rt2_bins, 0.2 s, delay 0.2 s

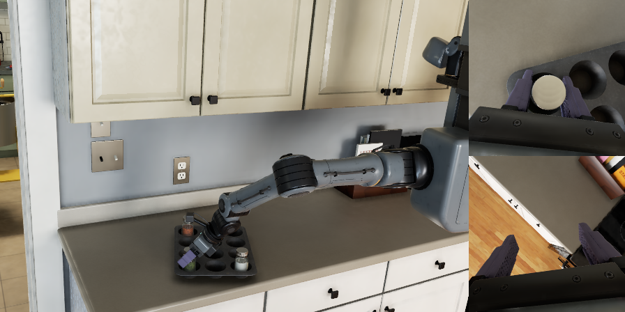R 274 -359 434, 42 33 -85, 86 -45 25, 94. L 313 761 55, 38 48 -79, 79 -62 0, 45. Base. Camera -1091 1113 887, 90 -31 -31, -31 -95 6

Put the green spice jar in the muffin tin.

0 128 128 128 128 128 128 0 127 127 130 128 128 128 2 128 128 128
